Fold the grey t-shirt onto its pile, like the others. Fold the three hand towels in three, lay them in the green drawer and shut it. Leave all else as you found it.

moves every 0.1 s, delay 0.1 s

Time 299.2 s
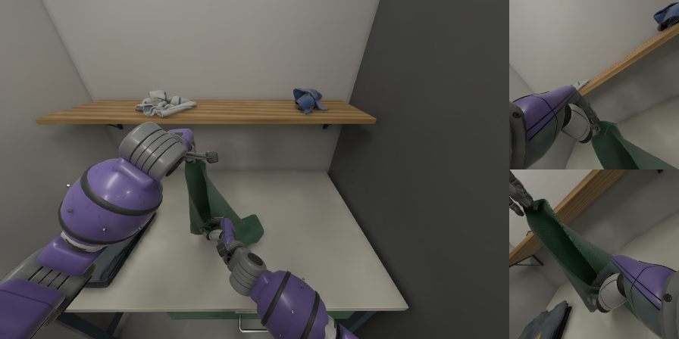C534 R460616334410533528528497596000t515543622i519557625m504557624r487553622e556608252 L456561351491588547517548414000t516457622i519442625m504443625r487449622e414579278 E500534

R522484504501498493500 L500490502501513500500
R522484504500499492500 L500490502500513500500
R523483505500499492500 L500490503500512500500
R522483505501499493500 L500490503500512500500
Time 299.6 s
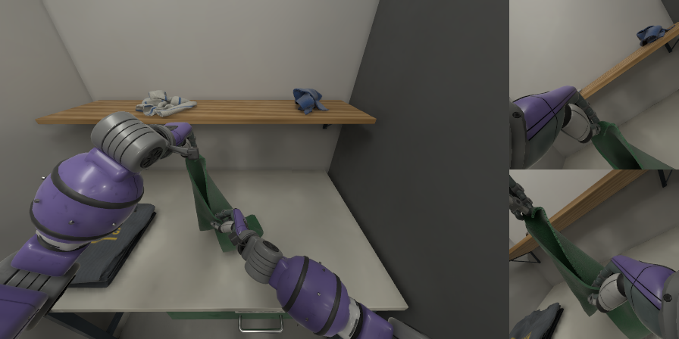C534 R469610336413542527526493596000t515543622i519557625m504557624r487552622e567603259 L456557352499588548501548412000t516457622i519442625m504443625r487449622e409576276 E500534

R521483505501499493500 L501490503500513500500
R521481505501499492500e523481516 L501489503500513500500
R522480506501499492500e523478517 L501490503500513499500
R522480507501499493500 L501490504500512499500
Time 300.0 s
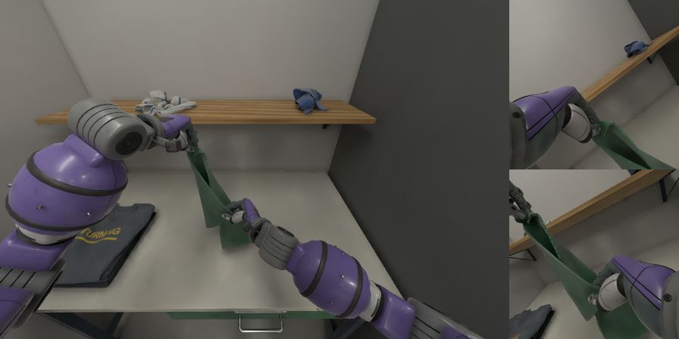C534 R478603337418551526524490596000t515543622i519557625m504557624r487552622e576596265 L457553353508588547485548414000t516457622i519442625m504443625r487449622e406574275 E500534

R521479507501499493500 L501490504500512500500
R520478507501499493500 L501490504500513500500
R520477508501500492500 L501490504500513500500
R520476508502500492500 L501490504500513500500
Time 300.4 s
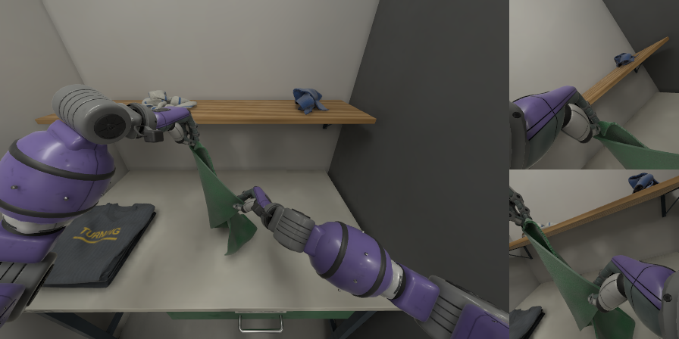C534 R487595340423558526522486597000t515543622i519557625m504557625r487552622e584588270 L458549354516588545470548417000t516457622i519442625m504443625r487449622e404571276 E500534

R520477508502500493500 L501490504500512500500
R519476508501499493500e515475511 L502490504500512499500
R519476509501499492500e514474512 L502490504500513499500
R517476508502499492500e511475510 L502491505500512500500
